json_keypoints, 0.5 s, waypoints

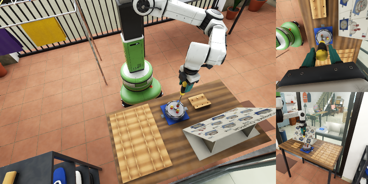R 712 99 276, 0 0 -100, 100 9 0, 44. Base. Camera 1072 -222 884, -55 10 -83, 28 96 -7
{"arm": {"points": [712.1, 98.8, 396.1, 680.0, 95.8, 276.2, 743.7, 101.7, 276.0]}, "base": [0.0, 0.0, 0.000]}

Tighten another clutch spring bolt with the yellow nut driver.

{"arm": {"points": [712.0, 99.1, 396.0, 701.1, 68.8, 276.0, 723.0, 128.9, 275.9]}, "base": [0.0, -0.1, 0.000]}
